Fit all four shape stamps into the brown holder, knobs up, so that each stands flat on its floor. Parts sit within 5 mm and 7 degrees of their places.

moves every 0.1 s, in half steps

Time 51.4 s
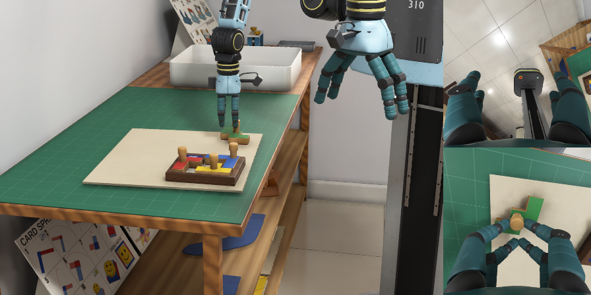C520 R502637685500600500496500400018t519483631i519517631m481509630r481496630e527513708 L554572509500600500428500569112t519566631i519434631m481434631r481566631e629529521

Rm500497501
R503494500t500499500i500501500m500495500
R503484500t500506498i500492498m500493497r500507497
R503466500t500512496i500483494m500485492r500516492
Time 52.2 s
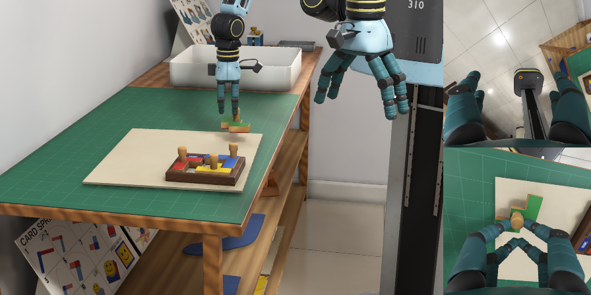C520 R502626686500600500496500400015t519485630i519516631m481506630r481496631e538507709 L554572509500600500428500569112t519566631i519434631m481434631r481566631e629529521

R504438499e567494523
R504460499e545502521
hold
hold
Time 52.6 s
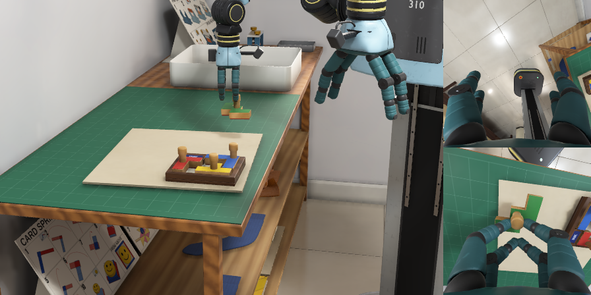C520 R503618685500600500496500400015t519485630i519516631m481506631r481496631e547506712 L555572509500600500428500569112t519566631i519434631m481434631r481566631e629529521

hold
hold
hold
R498494487500510500500e498508507
R493492470498524501500e492518513
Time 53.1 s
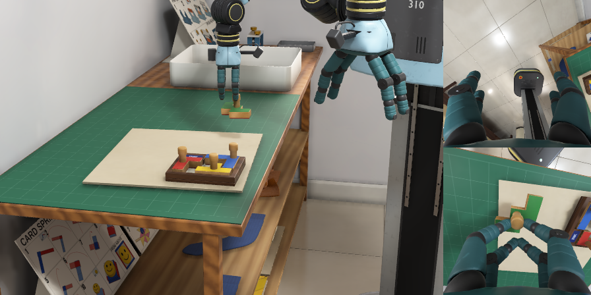C520 R503618685500600500495500400015t519485630i519516631m481506631r481496631e547506712 L555572509500600500428500569112t519566631i519434631m481434631r481566631e629529521

R485492436498548501500e474534522
R480494405498572504500e448550523
R472496377498594504500e414556508
R466498356498608507500e388558490
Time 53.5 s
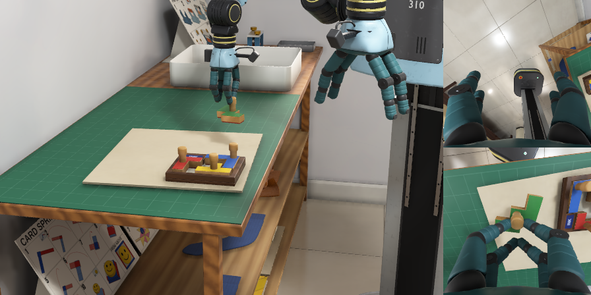C520 R499617672499600500462499407015t519485630i519516631m481506631r481496631e540512715 L555572509500600500428500569112t519566631i519434631m481434631r481566631e629529521

R464498346498618507500
R465498344498618507500
R471498360498606507500
R476500379496592505500
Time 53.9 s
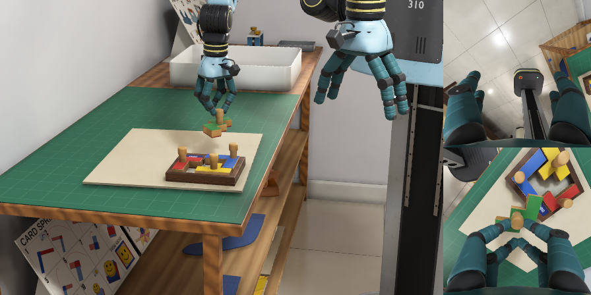C520 R493617648496600502415498447015t519485630i519516631m481506631r481496631e519525710 L554572509500600500428500569112t519566631i519434631m481434631r481566631e629529521

R479500394496578505500
R482498414496566505500
R485498436498556504500
R487500452500550503500
